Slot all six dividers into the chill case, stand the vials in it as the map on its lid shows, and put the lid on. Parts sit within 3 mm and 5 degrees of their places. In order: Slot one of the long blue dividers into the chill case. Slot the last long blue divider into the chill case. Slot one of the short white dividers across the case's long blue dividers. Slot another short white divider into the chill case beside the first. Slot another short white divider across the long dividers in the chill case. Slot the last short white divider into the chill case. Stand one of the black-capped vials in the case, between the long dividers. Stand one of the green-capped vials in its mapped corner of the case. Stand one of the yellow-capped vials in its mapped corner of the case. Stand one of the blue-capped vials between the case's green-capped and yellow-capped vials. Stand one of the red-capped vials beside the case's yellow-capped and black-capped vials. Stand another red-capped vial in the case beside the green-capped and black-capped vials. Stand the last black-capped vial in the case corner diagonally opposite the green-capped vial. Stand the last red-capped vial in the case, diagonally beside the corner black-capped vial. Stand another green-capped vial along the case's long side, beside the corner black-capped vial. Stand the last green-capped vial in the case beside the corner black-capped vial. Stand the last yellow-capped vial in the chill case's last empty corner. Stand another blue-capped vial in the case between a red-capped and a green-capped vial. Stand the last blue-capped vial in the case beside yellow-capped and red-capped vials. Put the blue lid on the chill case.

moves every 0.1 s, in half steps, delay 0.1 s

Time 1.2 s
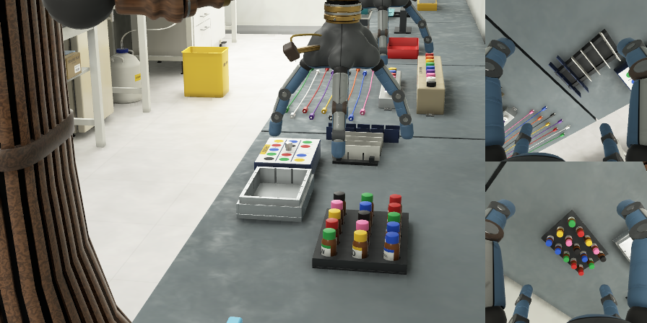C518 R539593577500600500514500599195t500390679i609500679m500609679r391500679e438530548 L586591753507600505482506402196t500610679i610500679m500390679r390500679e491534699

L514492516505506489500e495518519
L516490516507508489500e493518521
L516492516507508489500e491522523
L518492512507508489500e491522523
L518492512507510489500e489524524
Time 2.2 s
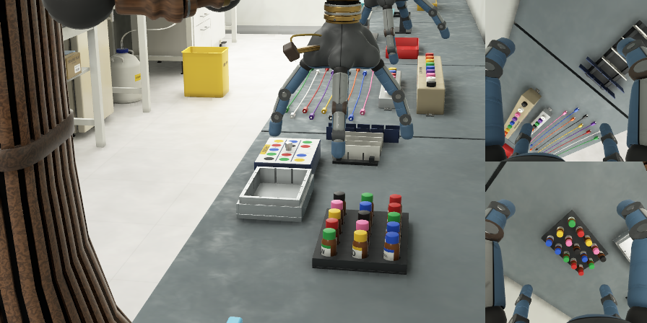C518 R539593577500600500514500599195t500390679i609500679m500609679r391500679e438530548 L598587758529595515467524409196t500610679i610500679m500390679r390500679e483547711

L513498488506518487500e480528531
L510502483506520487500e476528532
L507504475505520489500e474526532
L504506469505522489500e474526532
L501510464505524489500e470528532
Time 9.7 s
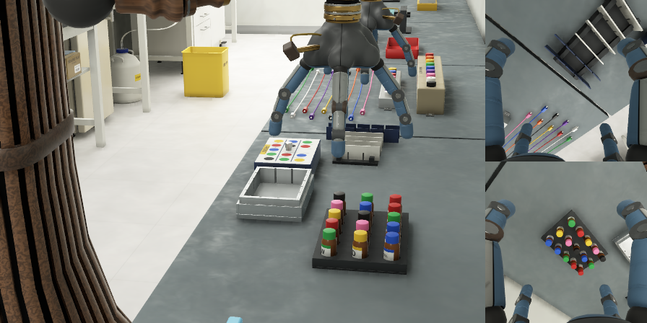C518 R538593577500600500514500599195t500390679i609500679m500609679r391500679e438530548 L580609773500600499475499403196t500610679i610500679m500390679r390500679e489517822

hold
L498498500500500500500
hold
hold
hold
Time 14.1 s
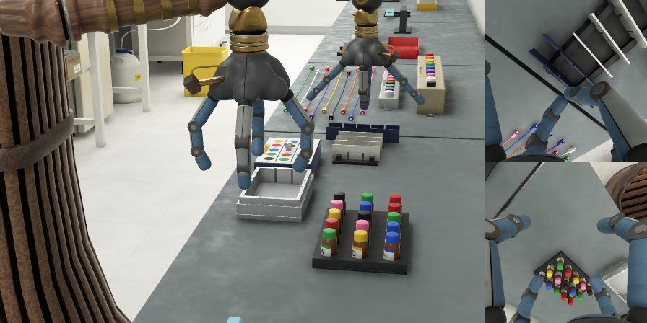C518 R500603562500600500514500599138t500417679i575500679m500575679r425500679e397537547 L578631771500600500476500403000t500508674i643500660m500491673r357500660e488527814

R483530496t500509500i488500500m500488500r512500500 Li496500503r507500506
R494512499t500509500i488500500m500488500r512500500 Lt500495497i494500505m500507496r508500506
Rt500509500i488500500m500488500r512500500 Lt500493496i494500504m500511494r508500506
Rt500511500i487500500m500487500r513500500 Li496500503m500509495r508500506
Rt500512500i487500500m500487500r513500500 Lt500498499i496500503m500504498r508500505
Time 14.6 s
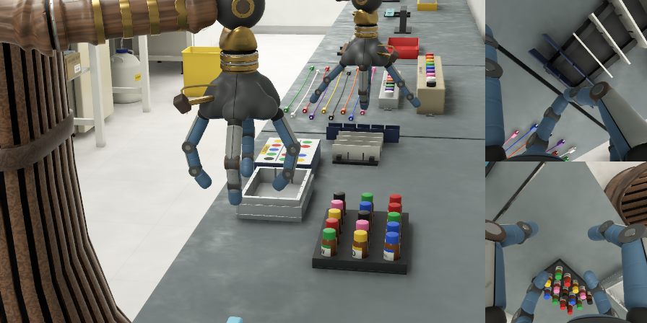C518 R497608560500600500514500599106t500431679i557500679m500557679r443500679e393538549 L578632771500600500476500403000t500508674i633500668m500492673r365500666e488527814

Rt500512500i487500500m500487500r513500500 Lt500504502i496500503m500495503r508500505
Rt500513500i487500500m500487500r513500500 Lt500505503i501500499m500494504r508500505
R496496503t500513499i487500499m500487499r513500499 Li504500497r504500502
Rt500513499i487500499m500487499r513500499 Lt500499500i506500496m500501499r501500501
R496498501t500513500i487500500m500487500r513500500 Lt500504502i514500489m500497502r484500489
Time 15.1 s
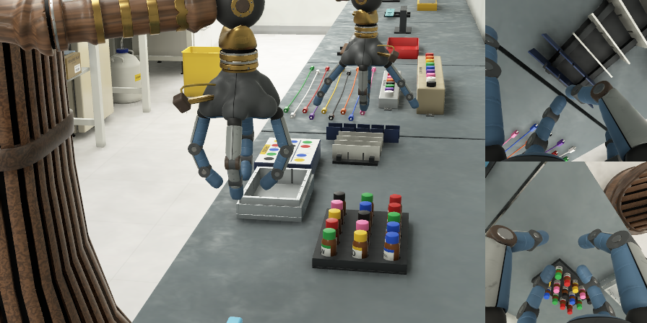C518 R497608561500600500514500599067t500452679i538500679m500538679r462500679e393538549 L578631771500600500476500403006t500512677i631500669m500487677r375500672e488527814

Rt500512500i488500500m500488500r512500500 Li513500489r484500489
Rt500512500i495500500m500495500r505500500 Lt500504502r484500488
Rt500512500i496500500m500496500r504500500 Lr491500492
Rt500501500i497500499m500497499r503500499
Rt500505497i487500495m500487495r513500495 Li501500499r497500498
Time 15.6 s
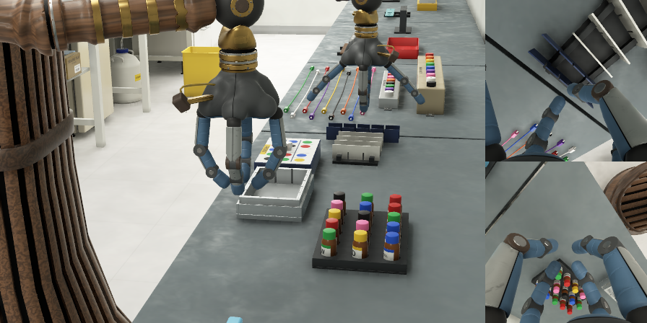C518 R497608561500600500514500599036t500471679i526500679m500526679r474500679e392538549 L578631771500600500476500403012t500516679i645500658m500485678r356500659e488527814

Rt500504500i499500500m500499500r501500500
Rt500504501
Rt500502501
Rt500502498i497500498m500497498r503500498
Rt500502500i501500500m500501500r499500500
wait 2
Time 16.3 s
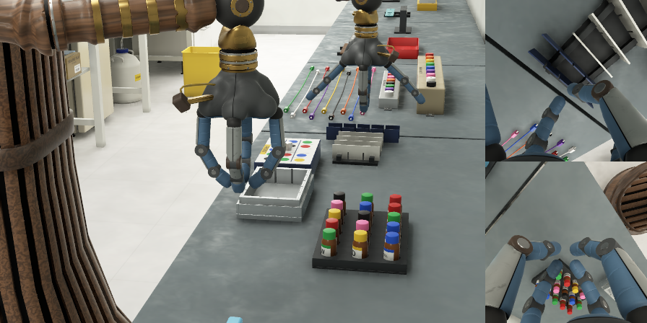C518 R497608561500600500514500599027t500475678i522500677m500522677r478500677e392538549 L578631771500600500476500403012t500516679i646500657m500484678r354500658e488527814

L499518504
L499536508500502500500
L497542508
L499538510502502500500e511508480
L499532506e514504482
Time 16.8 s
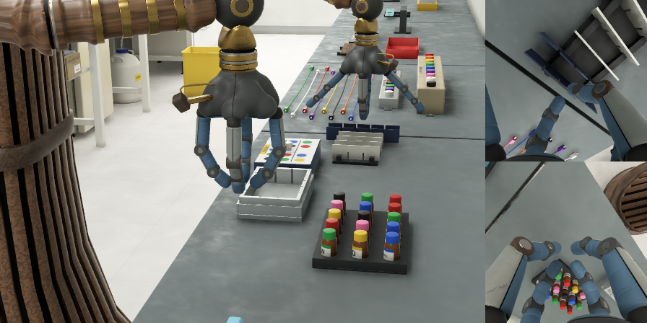C518 R497608561500600500514500599029t500476679i524500679m500524678r476500678e392538549 L578638773500600500475500403012t500516679i646500657m500484678r354500658e488529811

L498524502
L496522501
L496520501
L498510500
hold
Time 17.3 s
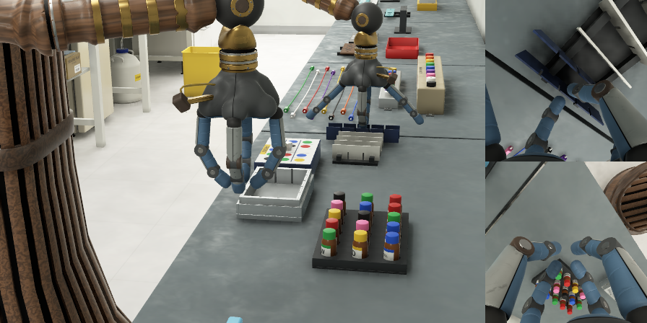C518 R497608561500600500514500599029t500476679i524500679m500524678r476500678e392538548 L578646773500600501475500403012t500516679i646500657m500484678r354500658e489531808

hold
hold
L498498500500498500500t500494500m500504501
hold
Lt500494500m500505500
Lt500499499m500507499
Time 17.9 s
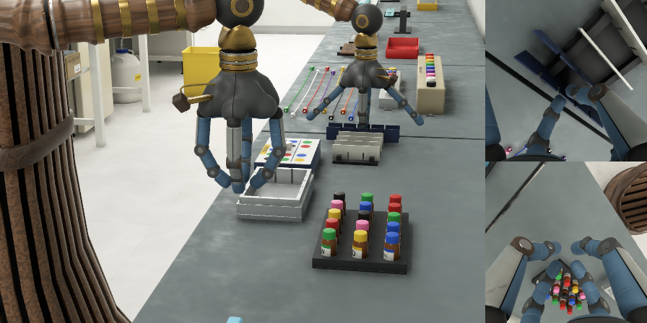C518 R497608561500600500514500599029t500476679i524500679m500524678r476500678e392538548 L578646773500600501476501403005t500512680i646500657m500487680r354500658e489532808

Lm500506499
Lt500495497i499500501m500505497
Lt500487493i496500504m500513490r503500502
L498494500t500479488i493500506m500524482r506500505
L498470500t500476484i492500506m500529477r509500507
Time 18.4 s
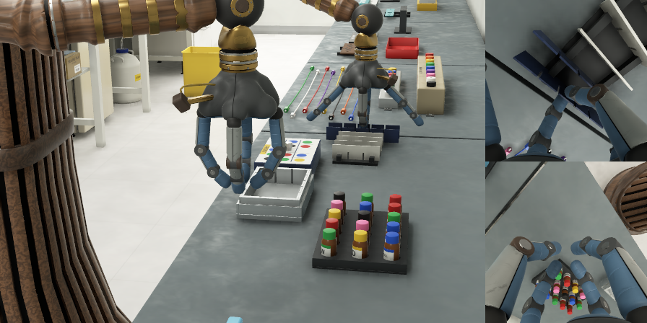C518 R497608561500600500514500599029t500476679i524500679m500524678r476500678e392538548 L578646773500600501476501403000t500510678i644500659m500492678r357500661e489532808

L494444497t500478485i492500506r507500506
L483430480498508500500i492500506r505500504e498476531
L472432459498516500500t500479486i492500505r503500502e500476526
L461454439500524500500i492500505e502486512
L450478418502532502500i492500505r502500501e505498495
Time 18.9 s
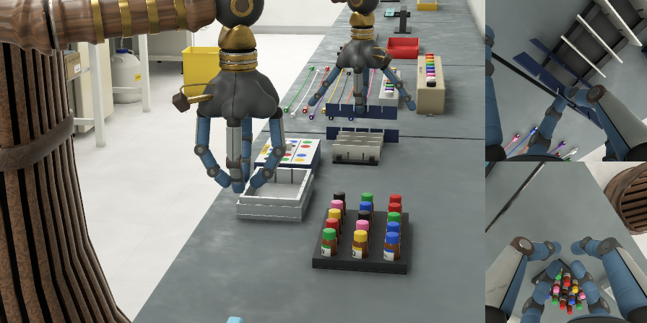C518 R496608561500600500514500599029t500476679i524500679m500524678r476500678e392538548 L574631767501600500467501405000t500508678i631500669m500492677r370500670e487527815

L445494411502534502500i492500505e510504486
L445498409500534502500i491500505e512504482
L445500411500534502500i491500504r497500498e515506478
L443500411500534502500e519506475
L444500413500534502500i496500502e520504471
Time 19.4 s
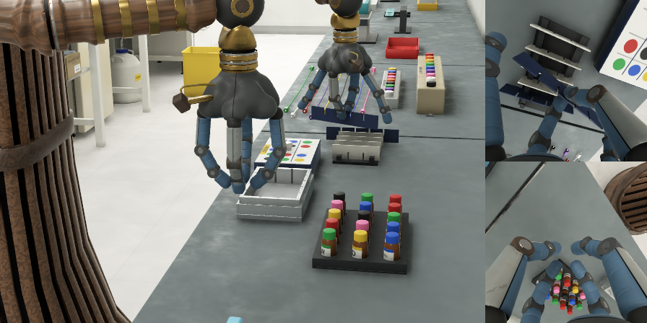C518 R497608560500600500514500599029t500476679i524500679m500524678r476500678e393538548 L559630742501600502438502421000t500508678i619500675m500492677r375500674e489528813

L446498413500534500500e524504466
L445500411500534500500e525504462
L443500411500534502500e529504458
L444500413500534502500e530504454
L446498413498534502500e529506450
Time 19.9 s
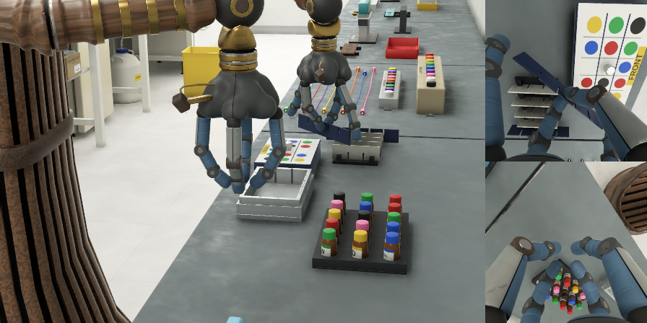C518 R497608560500600500514500599029t500476679i524500679m500524678r476500678e392538549 L544630717501600503416502446000t500508678i616500677m500492677r375500673e495529804

L446498413500534502500e531504443
L446500413500536500500e530504437
L446500413500536500500e529504433
L444498413500534502500e529504429
L444498413500532502500e526504426
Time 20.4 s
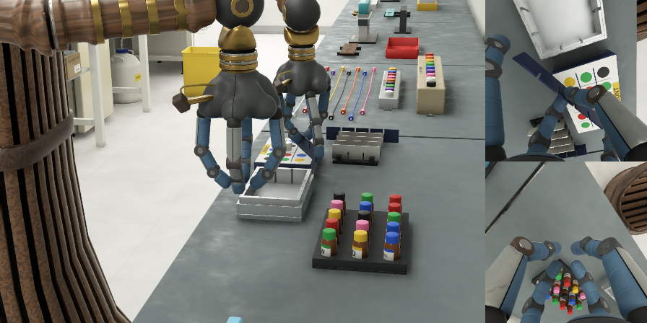C518 R497608560500600500514500599029t500476679i524500679m500524678r476500678e393538549 L529630691501600504403502478000t500508678i616500677m500492677r375500673e503530788

L446498413500534500500e524504422
L448498416500534500500e522502422
L451498420498532502500e517500421
L454500426498528502500e512500424
L457504433500526500500e508502428
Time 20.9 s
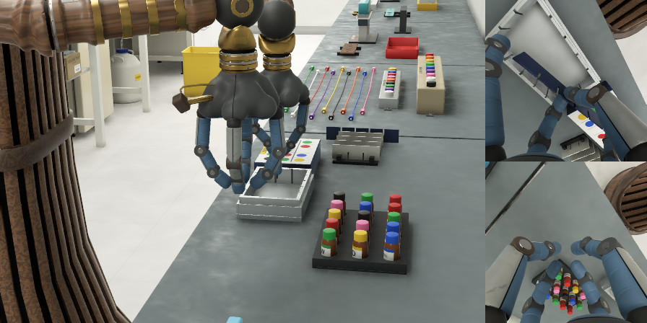C518 R497608560500600500514500599029t500476679i524500679m500524678r476500678e393538548 L515630667501600504400500510000t500508678i616500677m500492677r375500673e510530766

L470518458500518500500
L485528482498508500500
L496520499
hold
hold
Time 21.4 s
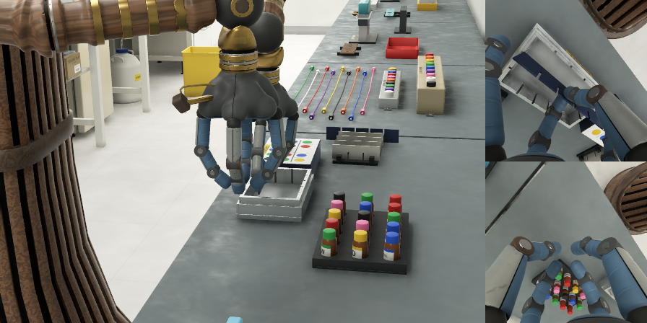C518 R497608560500600500514500599029t500476679i524500679m500524678r476500678e393538548 L510635659501600504402500521000t500508678i616500677m500492677r375500673e509532755

L498498502
hold
hold
hold
hold
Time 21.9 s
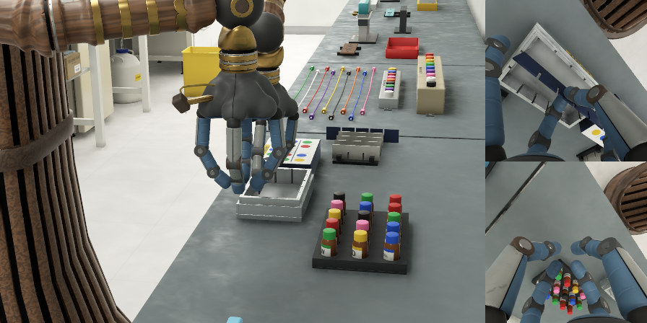C518 R496608560500600500514500599029t500476679i524500679m500524678r476500678e393538548 L510635659501600504402500521000t500508678i616500677m500492677r374500673e509532755

hold
L502500502502502500500
L504502497
L502504498t500478485m500528479
L498506500500500498500
L498506502
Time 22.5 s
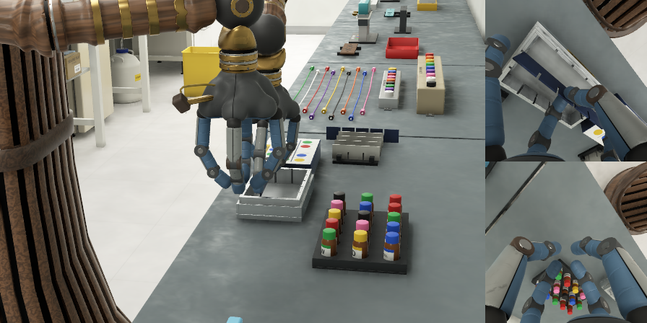C518 R497608560500600500514500599029t500476679i524500679m500524678r476500678e393538548 L511636658501600505402500521000t500508678i616500677m500492677r374500673e509532754

L498506502
L498504500
L497502496
L497500496
L498500498
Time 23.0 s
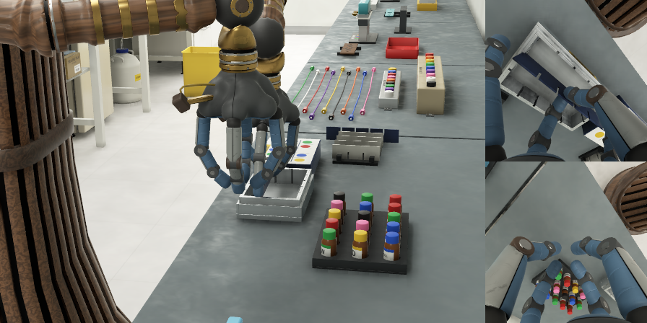C518 R497608560500600500514500599029t500476679i524500679m500524678r476500678e393538548 L510637657502600505402501521000t500508678i616500677m500492677r374500673e509533753

L498500500498500500500
L498504502496500501500
L499508504494500501500
L499512506
L499516506496500501500e496502503
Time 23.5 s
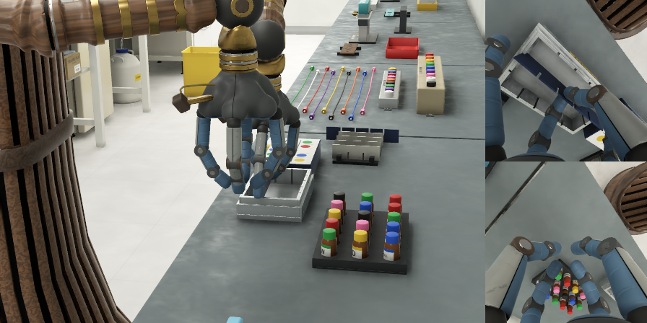C518 R497608560500600500514500599029t500476679i524500679m500524678r476500678e393538548 L510639657501600502402501521000t500508678i616500677m500492677r374500673e508534754

L499522506
L499522506
L499528506m500529478
L501526506
L499528506
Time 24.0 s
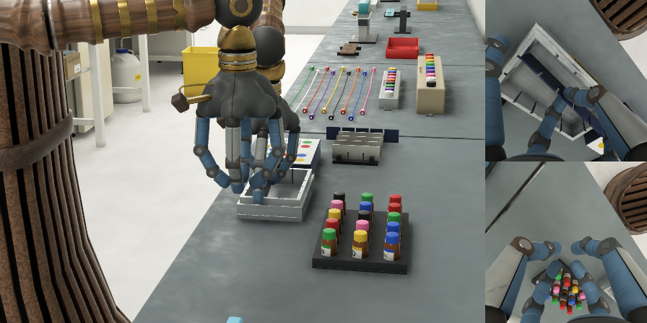C518 R496608560500600500514500599029t500476679i524500679m500524678r476500678e393538549 L510642657501600501402501521000t500507677i616500677m500492677r374500673e507535755

hold
hold
hold
hold
hold
hold
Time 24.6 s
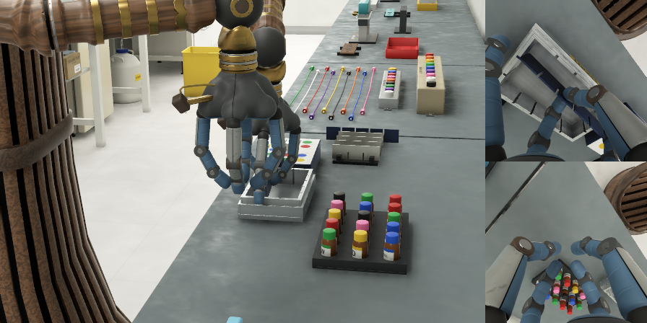C518 R496608560500600500514500599029t500476679i524500679m500524678r476500678e393538549 L511642657501600500402501521000t500507677i616500677m500492676r374500673e507535755

hold
hold
hold
hold
hold
hold
hold
hold
hold
hold
hold
L495524505
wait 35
L493520507
L493502507
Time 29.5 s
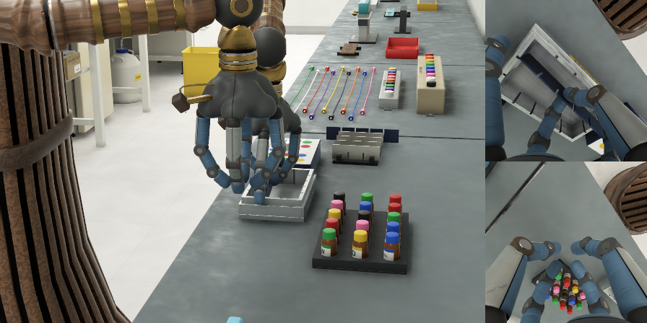C518 R496608560500600500514500599029t500476679i524500679m500524678r476500678e393538549 L511642657501600500402501521000t500507677i616500677m500492677r374500673e507535755

L495480507504500499500e510490497
L497458505504500499500e518480496
L496442503504500499500e520474497
L496444503504500499500
L496454503
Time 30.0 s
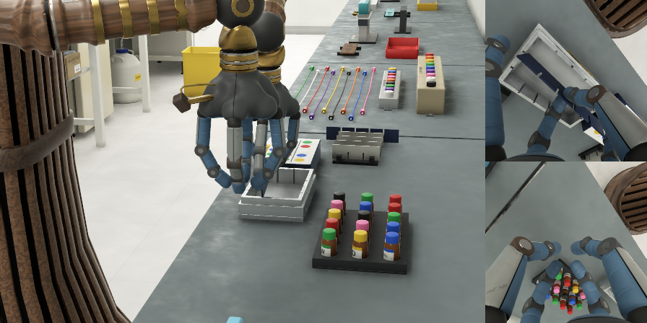C518 R497608560500600500514500599029t500476679i524500679m500524678r476500678e393538548 L511633658502600503402501521000t500508678i616500677m500492677r374500673e510532755

L498474502
L500492502502500500500
hold
hold
hold
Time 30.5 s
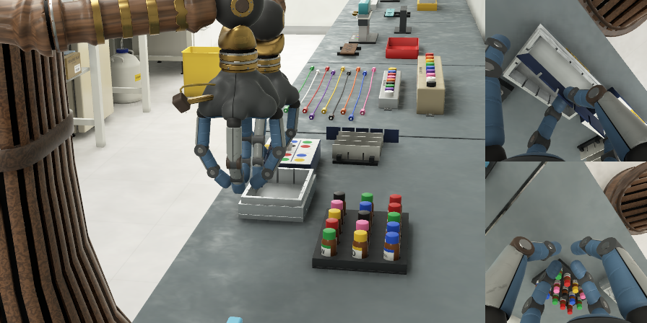C518 R497608560500600500514500599029t500476679i524500679m500524678r476500678e393538548 L510628658502600505402501522000t500508678i616500677m500492677r374500673e511530755

hold
L499500504
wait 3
Li506500496r495500497
Li508500495
Li508500495r495500497
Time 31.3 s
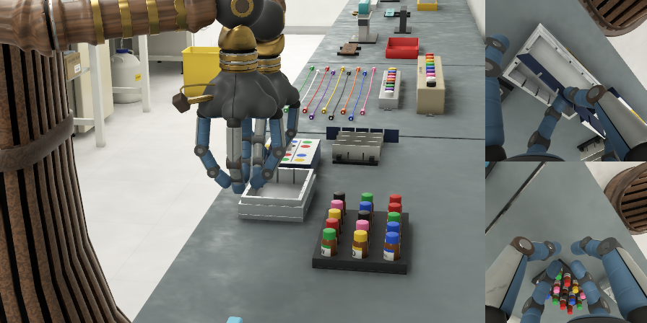C518 R497608560500600500514500599029t500476679i524500679m500524678r476500678e393538548 L511628658502600505402501522000t500508678i618500675m500492677r372500672e511530755

Li510500494r495500496
Li510500494r495500496
Li510500494
Li508500494
Li507500494
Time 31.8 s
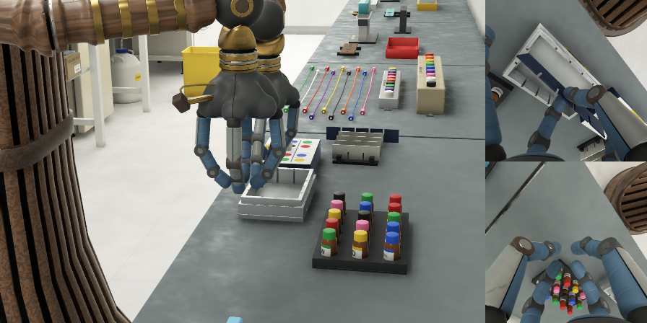C518 R497608560500600500514500599029t500476679i524500679m500524678r476500678e393538548 L511628658502600505402501522000t500508678i633500667m500492677r370500670e511530755

hold
hold
L484496486
L469492466498500500500
L454494444e495506446
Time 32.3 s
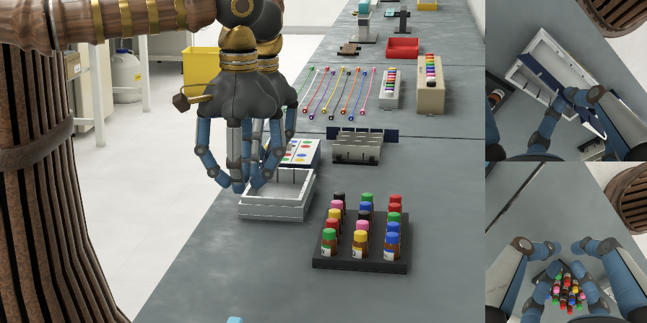C518 R497608560500600500514500599029t500476679i524500679m500524678r476500678e393538548 L508628656502600505402501521000t500508678i638500662m500492677r370500670e511530754

L444498431496500501500e491508433
L440502427e484512429
L440506429496502503500e480514430
L445516435e477516435
L450528442496500501500e473518439
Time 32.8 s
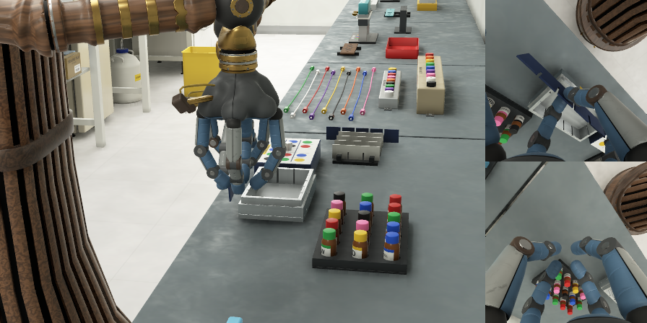C518 R496608560500600500514500599029t500476679i524500679m500524678r476500678e393538549 L493629636500600503402499522000t500508678i638500662m500492677r369500670e508533737

L455536448e470518444
L462540455496500501500e471516449
L474542471e475516465
L486542488e479514481
L495534497e485510490
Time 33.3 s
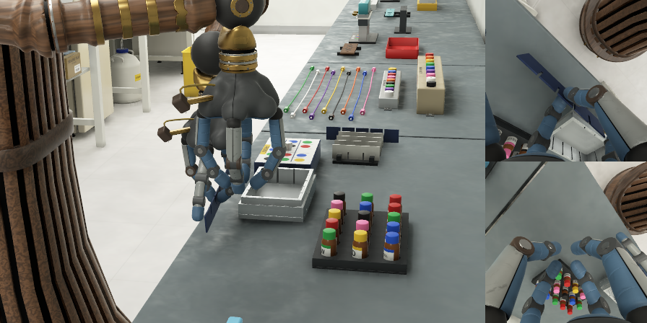C518 R496608560500600500514500599029t500476679i524500679m500524678r476500678e393538548 L484640623499600501402499522000t500508678i638500662m500492677r369500670e500538722

L498524502e489506495
L499520504e494506497
L499520504e493506495
L498520502498500498500e491506493
L498518500
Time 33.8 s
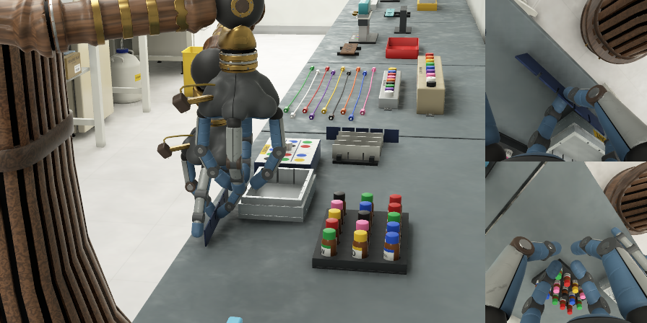C518 R497608560500600500514500599029t500476679i524500679m500524678r476500678e393538548 L483647623500600501402499522000t500508678i638500662m500492677r369500670e497540720

L498512502
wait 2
Lt500484489i501500499m500523484r496500497
Lt500494497m500508496r499500499
L498500502t500501500i500500501m500499500r499500500
Lt500501500i500500501m500499500
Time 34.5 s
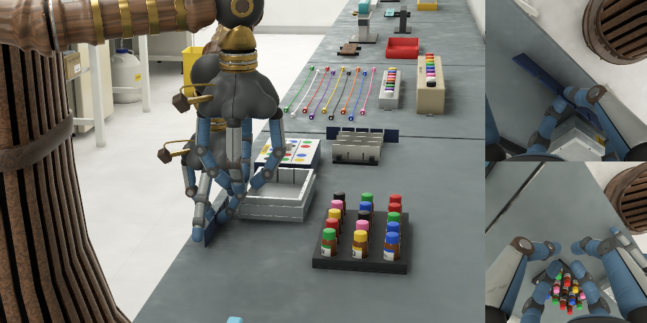C518 R497608560500600500514500599029t500476679i524500679m500524678r476500678e393538549 L483649623500600500402500522000t500508678i639500661m500491677r370500670e496541720

Lt500502499m500498499
Lt500502499i499500500m500498499r499500500
Lt500504500m500497500r499500499
Lt500503500i500500499r500500501
Lt500503501i504500498m500498501r494500496
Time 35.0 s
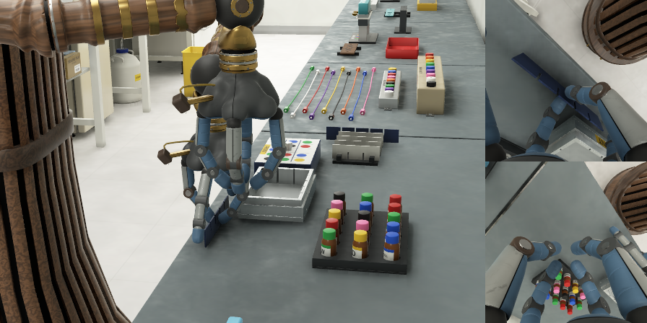C518 R497608560500600500514500599029t500476679i524500679m500524678r476500678e393538549 L484650623500600500402500522004t500512678i638500662m500488677r369500669e496541720

Li502500500m500498501r489500492
Lt500502501i505500498m500498501r492500494
Li504500498m500498501r489500491
Li504500497r494500495
Lr493500493
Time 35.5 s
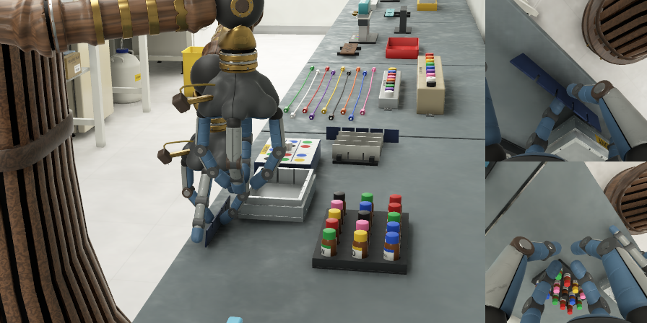C518 R497608560500600500514500599029t500476679i524500679m500524678r476500678e393538549 L483650623500600500402500522010t500515679i644500659m500485678r362500664e496541720

Lr496500496
Li503500497
hold
L498492502504502499500r499500499
L499484504508504499500
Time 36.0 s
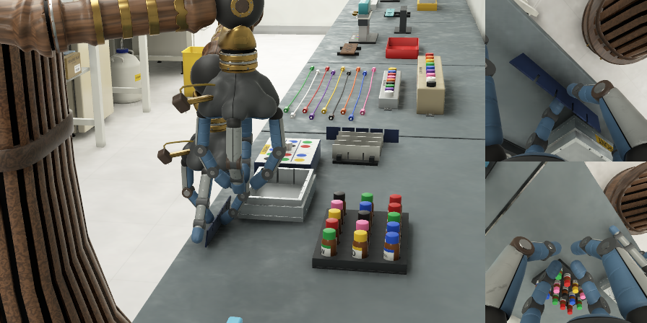C518 R497608560500600500514500599029t500476679i524500679m500524678r476500678e393538549 L484650623500600500402500522011t500516679i643500660m500485678r355500658e496541720

L499486504
L498494502
hold
hold
hold
L498500502500498500500t500497500i502500498m500502501
